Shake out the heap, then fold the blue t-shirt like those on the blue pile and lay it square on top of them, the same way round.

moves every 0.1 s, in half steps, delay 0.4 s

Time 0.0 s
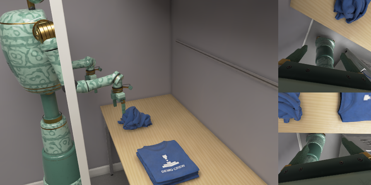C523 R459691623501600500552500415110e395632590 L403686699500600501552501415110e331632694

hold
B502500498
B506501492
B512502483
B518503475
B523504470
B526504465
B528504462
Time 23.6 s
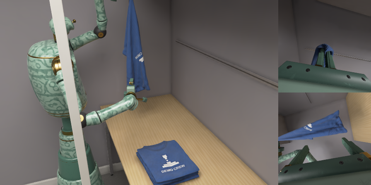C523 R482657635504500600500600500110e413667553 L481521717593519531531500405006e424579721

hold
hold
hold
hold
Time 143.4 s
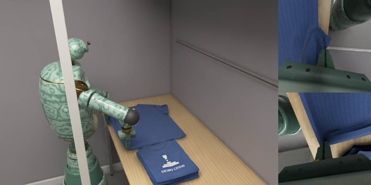C523 R469758611500600500595501531003e481665551 L421759711500600500401500484002e357689742

R503494499500508500500 L502488501
R504488500501516498500 L504476502502498501500
R505480503501526498500 L507464504502496501500
R505476503500534500500 L512458504500496500500
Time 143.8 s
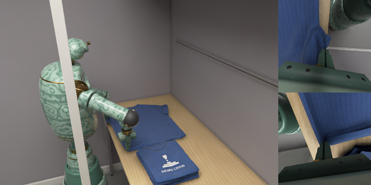C523 R469759610500600499595500532003e480666551 L421759711500600500401500485002e357689742

R508474502500536500500 L515454505499496502500
R510476503500536500500 L517456506499494502500
R512478504500538500500 L520458505500494500500
R513478505500538500500 L520460505502494501500
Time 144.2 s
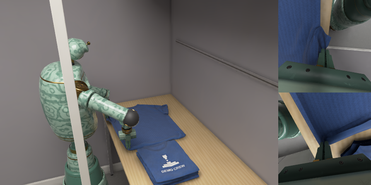C523 R470756610500600500598500517003e481665550 L422753711500600500401500483002e358688744

R513478505500538500500e506484501 L522462509502494501500
R516480504500536500500e506484501 L525464508500496500500
R518482505500536500500e504486502 L529464510500496500500
R520482505500538500500 L530466511500494500500
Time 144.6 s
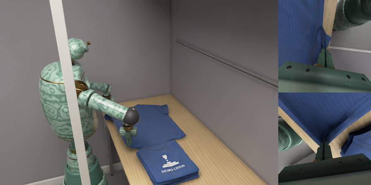C523 R473751611500600500599500486003e481662548 L427742713500600500402500478002e364685747

R519482507500538500500 L533470510500494500500
R519486507500538500500 L535474511500494500500e531502500
R521488506500538500500 L537476512500494500500e532504498
R521490506500536500500 L537480512500494500500
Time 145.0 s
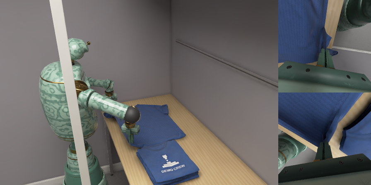C523 R477747612500600500591500459003e482659549 L433735715500600500403500475002e369683749

R523490507500536500500 L538482513500494500500
R523490507499538497500 L538484513500494500500
R523492507499538497500 L540486514501494498500
R525494508500536500500 L540490514501494498500
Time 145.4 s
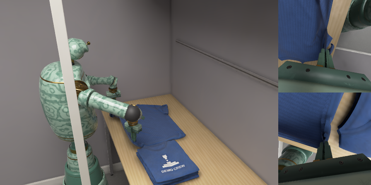C523 R481744614500600500577500436003e483657549 L440730717499600500404499470002e376683749

R523496507500536500500 L540494514500494500500
R523498507500538500500 L540498514500494500500
R523500507500538500500 L539502511501494498500
R523502507501536498500 L539506511501494498500e529512483
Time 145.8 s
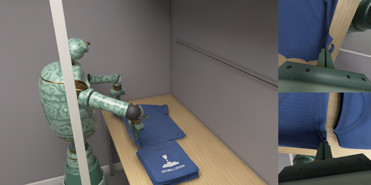C523 R486742616500600500556500417003e484656551 L449727720500600500406500466002e384682749

R523504507501536498500 L540508514501494498500e531514480
R523506507500538500500 L540510514500494500500
R522506509500538500500 L538512513500494500500
R522506509501538498500 L537514512501494498500
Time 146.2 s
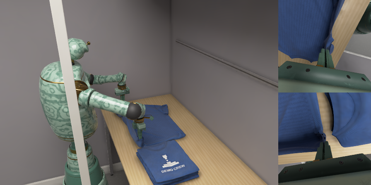C523 R492742617500600500531499405003e484656553 L458728723499600500407499462002e390684746

R521508508501536498500 L535518511501494498500
R520510505500536500500 L535522511501494498500
R520514505500538500500 L533526510501494498500
R520516505500538500500 L532528512501494498500
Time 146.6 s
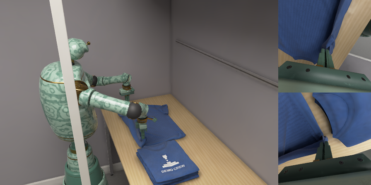C523 R496744619500600499507499400003e485657555 L465730726499600500409499459002e396685743

R517516506501536498500 L530532511501494498500
R515516505501536498500 L527534509501492498500
R513518505500538500500 L523534507501492498500
R512518504500538500500 L521536506501494498500
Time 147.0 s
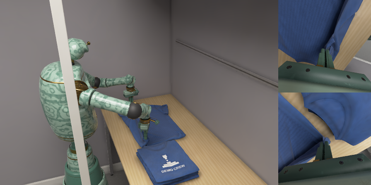C523 R501747620500600499476499403003e485659559 L474736728499600500411499454002e402687738

R512518504501538498500 L520538505501494498500
R510520503501538498500 L518540505501494498500
R510522503500536500500 L515542505501494498500
R507522504500534500500e498508517 L513542505500494500500
